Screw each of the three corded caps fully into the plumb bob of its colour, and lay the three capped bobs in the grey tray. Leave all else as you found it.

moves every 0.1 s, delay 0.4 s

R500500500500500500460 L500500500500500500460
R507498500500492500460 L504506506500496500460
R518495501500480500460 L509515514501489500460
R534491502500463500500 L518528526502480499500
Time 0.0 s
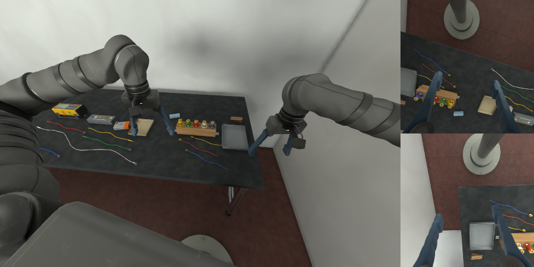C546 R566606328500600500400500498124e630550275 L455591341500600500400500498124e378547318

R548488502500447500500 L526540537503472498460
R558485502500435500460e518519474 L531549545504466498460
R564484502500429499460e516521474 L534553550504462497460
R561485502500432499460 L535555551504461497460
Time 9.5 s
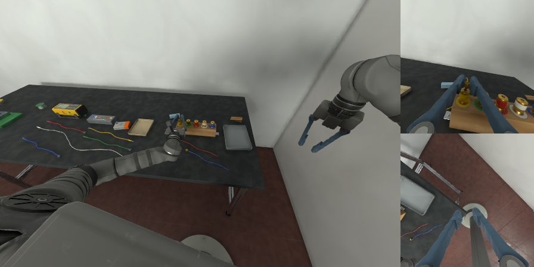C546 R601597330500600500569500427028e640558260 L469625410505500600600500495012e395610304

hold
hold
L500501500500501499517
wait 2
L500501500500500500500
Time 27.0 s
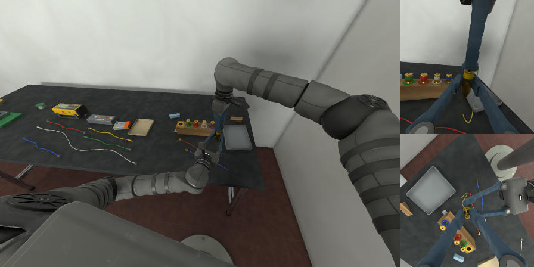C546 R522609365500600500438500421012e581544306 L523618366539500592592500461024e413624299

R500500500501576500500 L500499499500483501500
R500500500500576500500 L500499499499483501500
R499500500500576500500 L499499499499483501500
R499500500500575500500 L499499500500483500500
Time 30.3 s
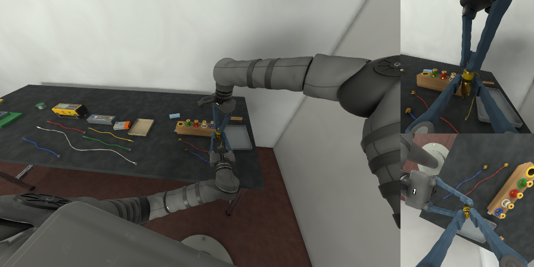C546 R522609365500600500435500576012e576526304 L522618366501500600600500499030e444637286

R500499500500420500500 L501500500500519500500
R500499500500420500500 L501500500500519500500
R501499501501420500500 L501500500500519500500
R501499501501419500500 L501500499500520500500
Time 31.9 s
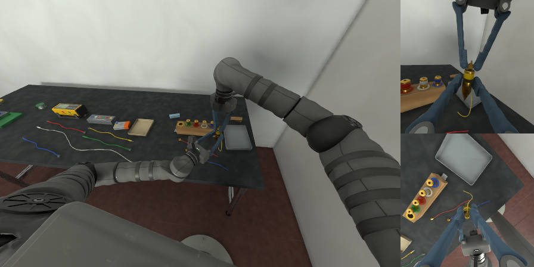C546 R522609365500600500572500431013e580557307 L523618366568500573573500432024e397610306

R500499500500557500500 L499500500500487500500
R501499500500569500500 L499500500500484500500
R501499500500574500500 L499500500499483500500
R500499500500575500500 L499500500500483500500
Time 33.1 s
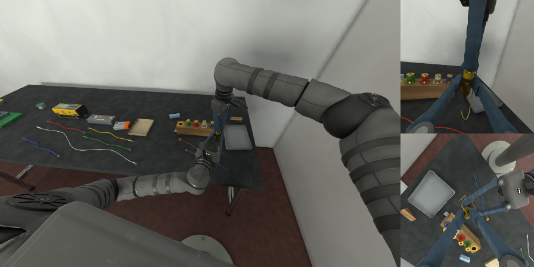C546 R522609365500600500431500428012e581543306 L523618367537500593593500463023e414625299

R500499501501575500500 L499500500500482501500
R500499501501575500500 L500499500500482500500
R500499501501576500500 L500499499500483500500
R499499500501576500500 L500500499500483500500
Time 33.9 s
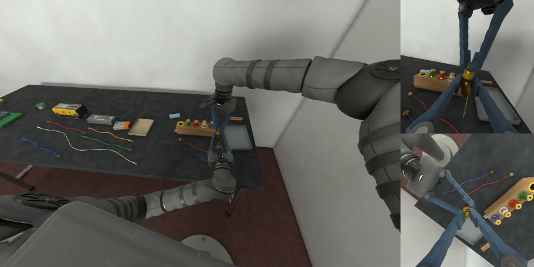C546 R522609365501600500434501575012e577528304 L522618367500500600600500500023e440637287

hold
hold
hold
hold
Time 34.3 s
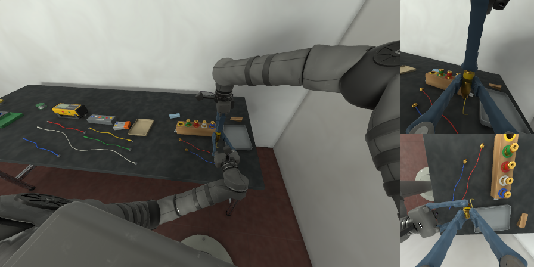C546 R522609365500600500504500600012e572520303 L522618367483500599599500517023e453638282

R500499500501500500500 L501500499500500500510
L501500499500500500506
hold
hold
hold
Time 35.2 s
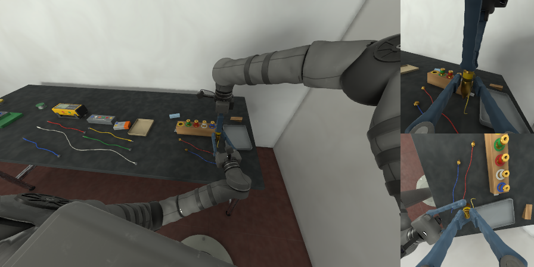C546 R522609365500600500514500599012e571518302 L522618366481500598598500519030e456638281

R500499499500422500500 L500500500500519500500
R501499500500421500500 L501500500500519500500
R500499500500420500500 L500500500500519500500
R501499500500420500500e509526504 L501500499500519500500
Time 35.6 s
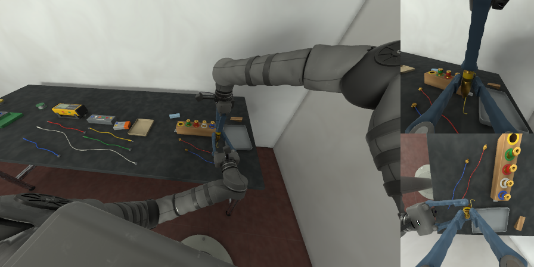C546 R522609365500600500482500598012e573521303 L522618367488500599599500512029e451638284

R501499500500420500500 L501500499500519500500
R501499500500420499500 L500500499500519500500
R501499500500420499500 L501500500500519500500
R500500500500420500500 L500499500500519500500
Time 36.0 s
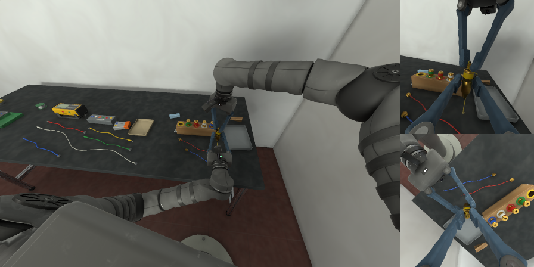C546 R522609365500600500414500551012e579530305 L522618367508500600600500492029e436636289

R500500501500420500500 L501500500500519500500
R500500501500420500500 L501499500500519500500
R500499501500420500500 L501500500500519500500
R500499500500419500500 L500500499500520500500e461465520
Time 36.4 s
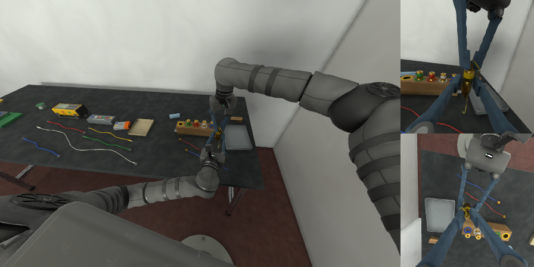C546 R522609365500600500406500466012e581538306 L523618366529500596596500471029e422630295

R500499500501419500500 L500500499500520500500e463464518
R500499500501420500500 L500500500500520500500e467465516
R500499501501429500500 L500500500500516500500e475472511
R500499501500443499500 L500501500500511500471
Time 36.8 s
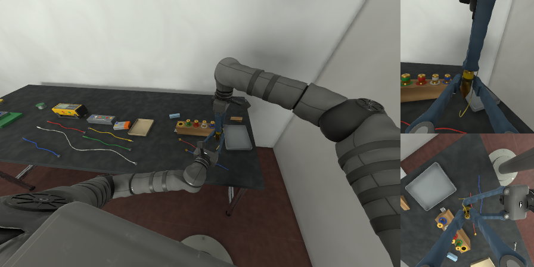C546 R522609365500600500466500406012e582547306 L523618366547500588588500453029e409621302

R500500501500462499500
R500499500
R500499500500491500500
hold
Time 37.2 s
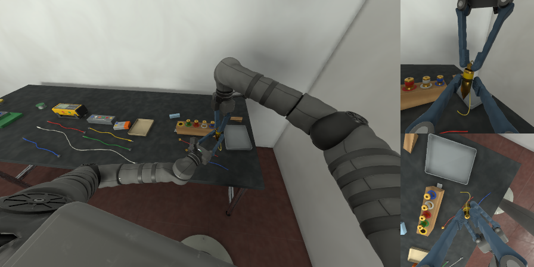C546 R522608365500600500550500413012e581555306 L523618366564500576576500436029e398611307

R500500500500513500500 L500500500500497500500
R500500499500536500500 L500500500500492500500
R500500499500557500500 L500500500500487500500
R500499499500569500500 L499499500500484501500
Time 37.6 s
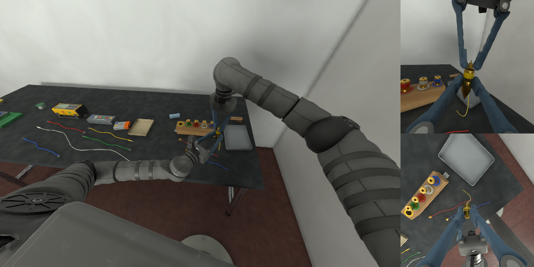C546 R522608365500600500575500434012e580558307 L523618366568500573573500432023e396609307

R500499500501574501500 L499499500500483501500
R500499500501575501500 L499499500500483501500
R500500500500575500500 L499500500500483500500
R500500500500575500500 L499500500500483500500
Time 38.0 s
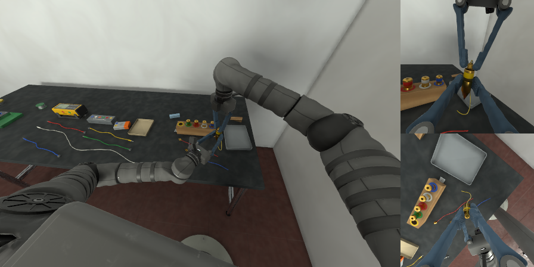C546 R522609365501600500553499415012e580555307 L523618366563500577577500437023e399612306

R499500500500576500500 L499500500500482500500
R500499500501576500500 L499499500500482500500
R500499500500576500500 L500499500500482500500
R500500500500575501500 L499499500500483500500
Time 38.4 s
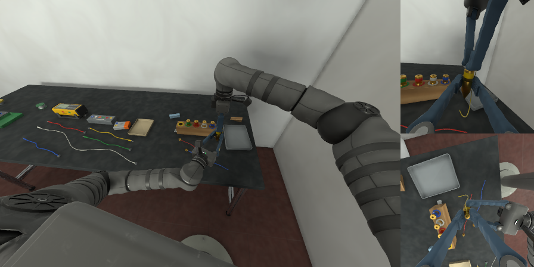C546 R522609365500600500475500403012e582547306 L523618366548500588588500452023e408620302

R499500500501575501500 L499499500500483500500
R499500500501575501500 L499499499500483500500
R499500500500576500500 L499499499500483500500
R500500500500576500500 L500499499500483500500
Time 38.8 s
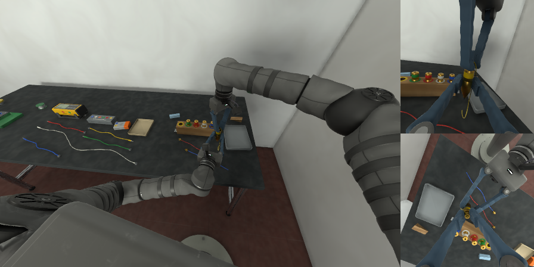C546 R522609365501600500412501453012e581539306 L522618366530500595595500470023e420629296

R500500500500576500500 L500499500500483500500
R500500501501575500500 L500499500500483501500e543506487
R500500501501575500500 L500499500500483501500
R500500501501575500500 L500499500500483500500
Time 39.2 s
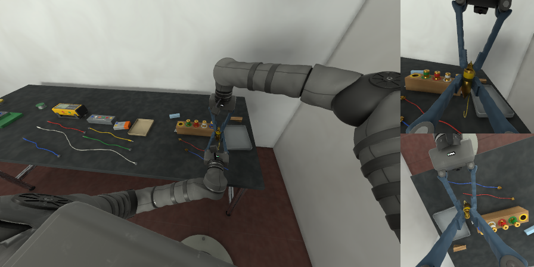C546 R522609365500600500405500533012e579531305 L522618367512500599599500488023e433635290

R500500500500561500500e486478495 L500499499500486500500
R500500500500539501500
hold
hold
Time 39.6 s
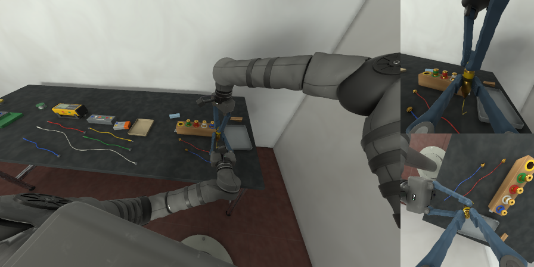C546 R522609365500600500460500592012e575524304 L522618367493500600600500507023e447637285

R500500500500502500500
hold
hold
hold
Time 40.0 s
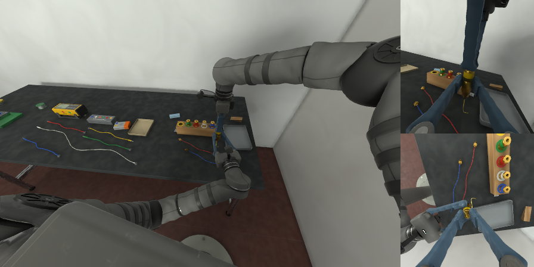C546 R522609365500600500512500599012e571519302 L522618366481500598598500519023e455638283

hold
hold
hold
L500500500501500500510
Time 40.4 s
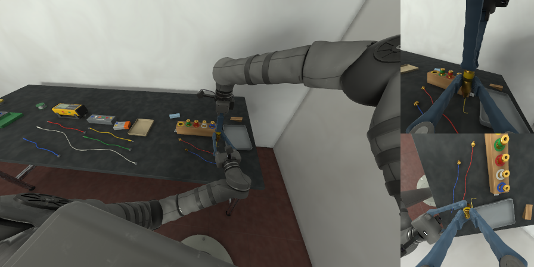C546 R522609365500600500514500599012e571518302 L522618366481501598598500519023e456638282

L500500500501500500506
hold
hold
hold
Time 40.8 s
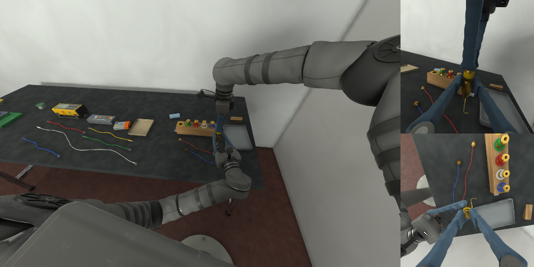C546 R522609365500600500514500599012e571518302 L522618366481501598598500519023e456638283

hold
R500499500500495500500 L500500500500501501500
R500499500500473500500 L500500500500506500500
R500499500500450500500 L500500500500512500500
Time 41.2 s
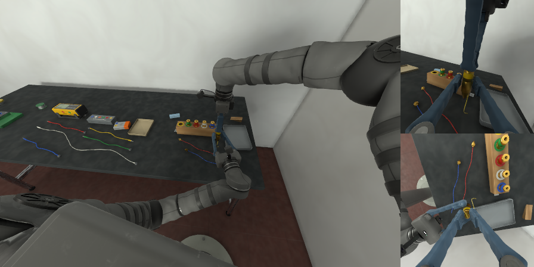C546 R522609365500600500514500599012e571519302 L522618366481500598598500519029e455638283

R500499500500432500500 L500500501500516500500
R500499500500424500500 L500500500500518500500
R501499500500421500500 L501500500500519500500
R501499500500421500500e513524504 L501500500500519500500
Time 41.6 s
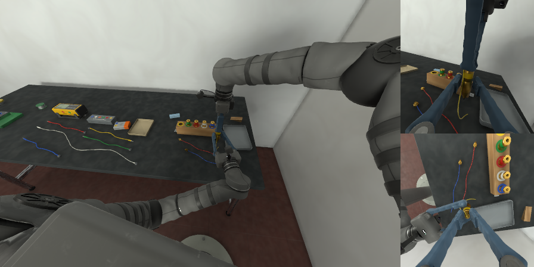C546 R522609365500600500506500600012e572519303 L522618366483500599599500517029e454638283

R501499500500420500500 L501500499500519500500
R501499500500420500500 L501500499500519500500
R500499499500420500500 L501500499500519501500
R500499500500420500500 L501500500500519501500
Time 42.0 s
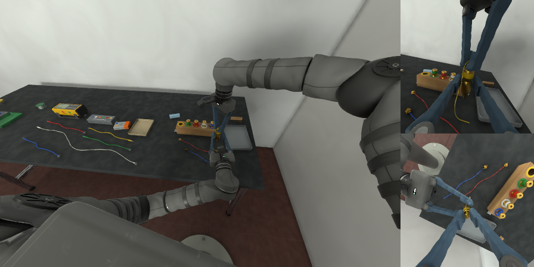C546 R522609365500600500435500576012e577527304 L522618367501500600600500499029e441637287

R501499500500420500500 L500500500500519500500
R501499501500420500500 L500500500500519500500
R500499501500420500500 L500500500500519500500
R500499500500420500500 L501500500500519500500
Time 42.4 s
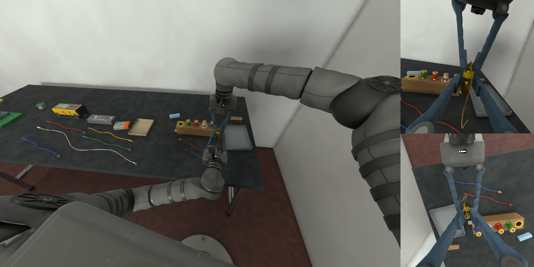C546 R522609365500600500400500498012e580535305 L523618366521500598598500479029e427632293

R500499500501420500500 L501500500500519500500e461465521
R500500500501419500500 L501500499499519500500e464465519
R500500501501419500500 L500500499500519500500
R500500501500423500500 L500500499500518500500
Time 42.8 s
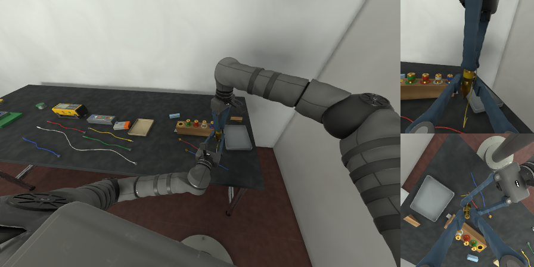C546 R522609365500600500438500422012e582544306 L523618366541500591591500459029e413625300

R500499500500436500500 L499501500500514501500
R500499500500452500500 L500500500500509501471
R501499500500471499500
R500499500
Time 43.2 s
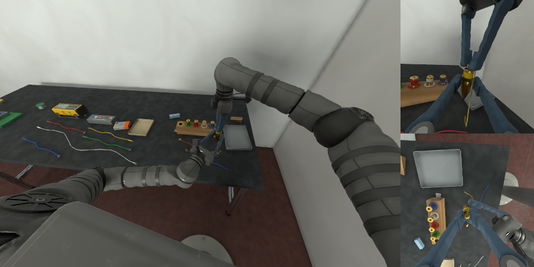C546 R522609365500600500521500402012e581553306 L523618366558500581581500442029e402614306

hold
hold
hold
R500499500500505500500 L500500500500499500500
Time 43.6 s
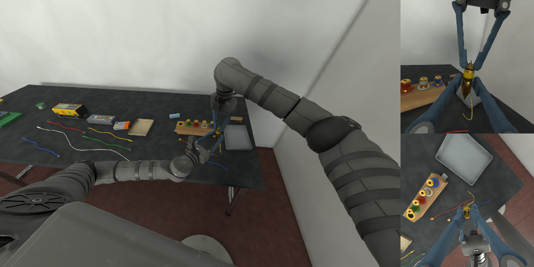C546 R522608365500600500572500431012e580558306 L523618366568500573573501432029e396608308

R500499500500525500500 L500500500500494500500
R500499500500547500500 L500500500500489500500
R500500499500564500500 L499500500500485500500
R500499500501572500500 L499500500500484500500
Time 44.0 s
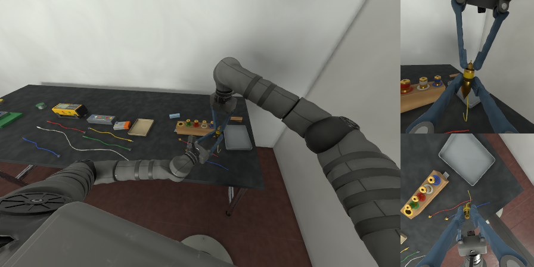C546 R522609365500600500576500434012e580558307 L523618366568500573573501432024e396608308

R500500499501574501500 L499500500500483500500
R500499500501575500500 L499500501500483500500
R500499500500575501500 L499500500500483500500
R500499500500576501500 L499499500500483500500
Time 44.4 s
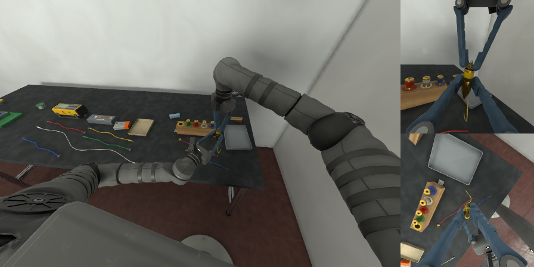C546 R522609365501600500545499411012e580554307 L523618366561500579579500439024e400612306

R500500500500576500500 L499500500499483500500
R500499500500576500500 L500500500500482500500
R499499500501575500500 L499499500500482500500
R499500500501575500500 L499499500500482500500
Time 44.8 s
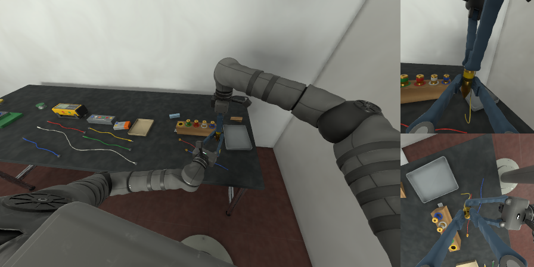C546 R522609365500600500466500406012e581546306 L523618366546500589589500454024e409621302

R500499500501575500500 L500499499500483500500
R500500500500576500500 L500500499500483500500e542514485
R500500500500576501500 L500500500500483501500e542512485
R500500501500576501500 L499500500500483501500e542510485
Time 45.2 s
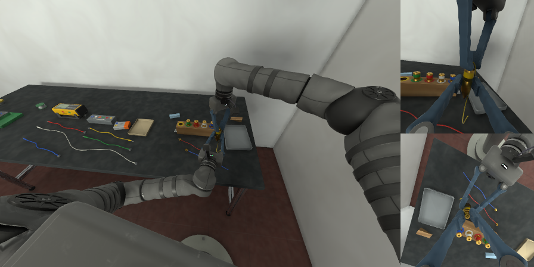C546 R522609365500600500408500462012e581538306 L522618367528500596596500472024e422630296

R499500501501575500500 L499499499500483500500e542509484
R499499500500575500500 L499499499500483500500
R500500500500575500500 L500499499500483500500
R500500501500571500500 L500499499500484500500
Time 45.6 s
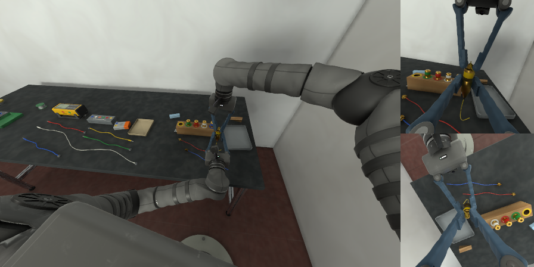C546 R522609365500600500409501542012e578531305 L522618367510500600600500490024e435635291

R500500501501551500500
R500499501501529500500 L500499499499494500500
hold
R500499500500504500500 L500499499500499500500
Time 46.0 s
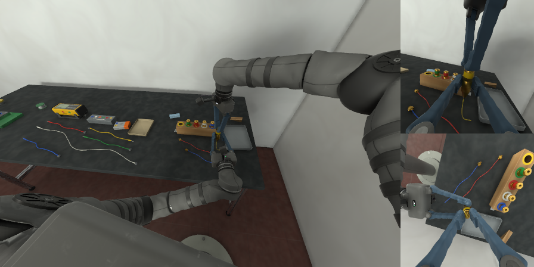C546 R522609365500600500469500595013e574523303 L522618367491500600600500509024e448637286

hold
L500500500
hold
hold
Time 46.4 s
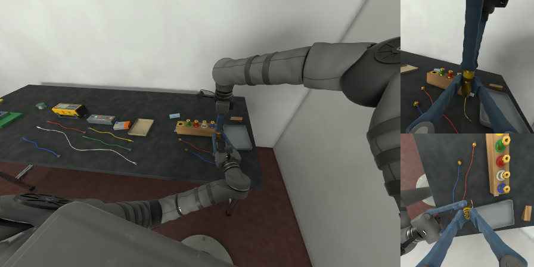C546 R522609365500600500513500599012e572519302 L522618366482500598598500518024e455638283

hold
L500500500500500500510
R500500500 L500500500500500500506
hold
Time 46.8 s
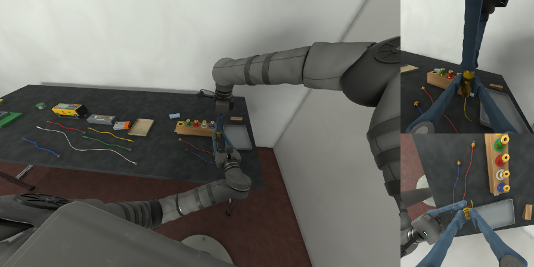C546 R522609365500600500514500599012e572519302 L522618366481500598598500519024e455638283

hold
R500499500500493500500 L500500500500502500500
R500499500500474500500 L500500500500507500500
R500498500500456500500 L500500500500512500500
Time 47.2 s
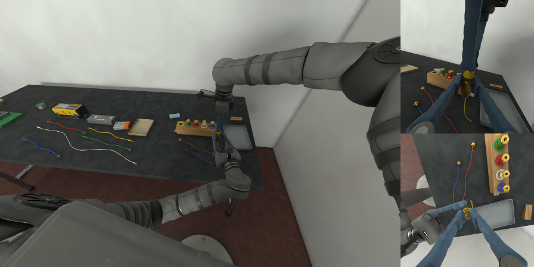C546 R522609365500600500514500599012e572519302 L522618366481500598598500519029e455638283

R500498500500443500500e512516503 L500500500500515500500
R500498500500438500500e512517503 L501500500500517500500
R501498500500436500500 L501500500500517500500
R501499500500435500500 L501500500500517500500
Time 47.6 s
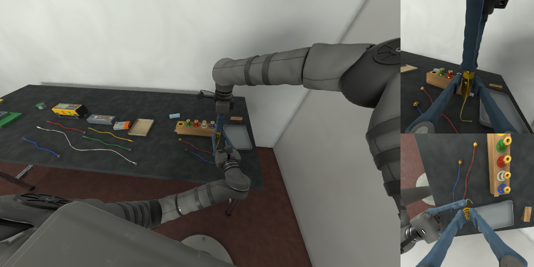C546 R522609365500600500506500600012e572520303 L522618366483500599599500517030e454638283

R500499500500435500500 L501500500500517500500
R501499500500440500500 L500500499500517500500
R501499500500451500500 L500500500500515500500
R500499499500464500500 L500500499500511500470
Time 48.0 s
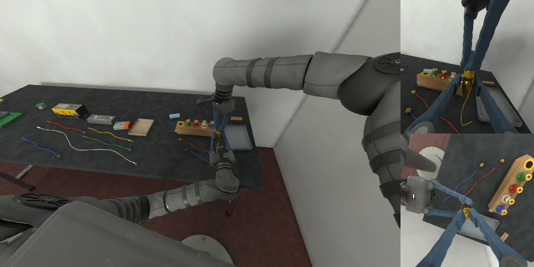C546 R522609365500600500445500583012e576525304 L522618367500500600600500500030e442637288

L500500500500507500500
R500499499500490500500
R500499500
hold
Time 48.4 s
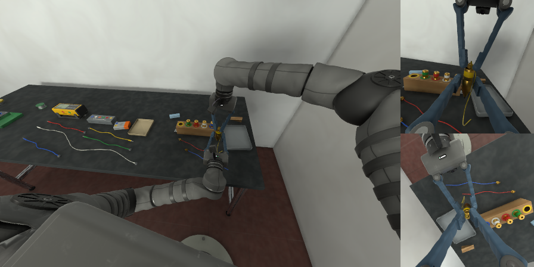C546 R522609365500600500405500532012e579532305 L522618366518500598598500482030e429633293

hold
R500499500500508500500 L500500500500498500500
R500499500500528500500 L500500500501492500500
R500499500500549500500 L500499500501486500500
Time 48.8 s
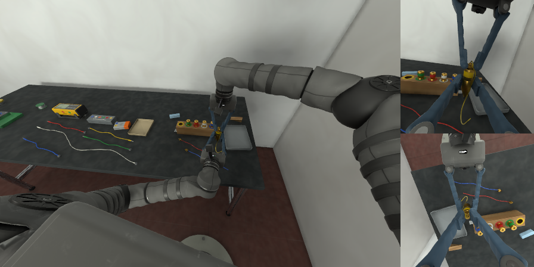C546 R522609365500600500401500514012e580534305 L522618366524500597597500476024e424631295

R500500500500563500500 L500499500500482500500
R500500501500569500500 L499499500500480500500
R500500501500571500500e486474495 L499499500500480500500
R500500501500572500500e485474495 L499499500500480500500
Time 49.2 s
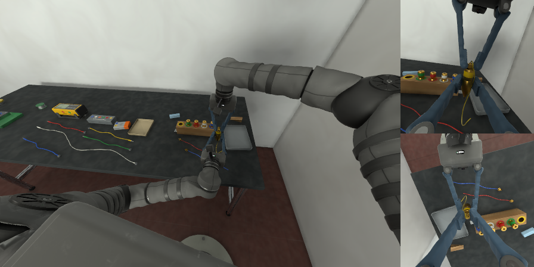C546 R522609365500600500402500522013e580533305 L522618366522500597597500478024e426632294

R500500500500572500500e485474494 L499499500500480500500
R500500500500564500500e486479495 L499499499499482500500
R501500500500544500500e491485496
hold
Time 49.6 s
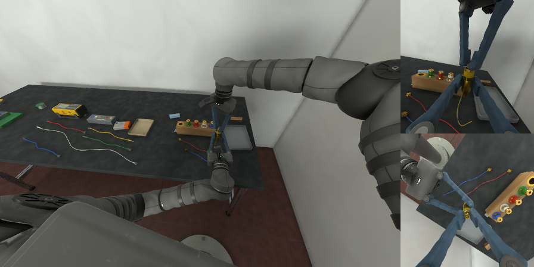C546 R522609365500600500440500580013e576526304 L522618367502500600600500498024e440636288

hold
R500501500 L500500500500499500500
hold
hold
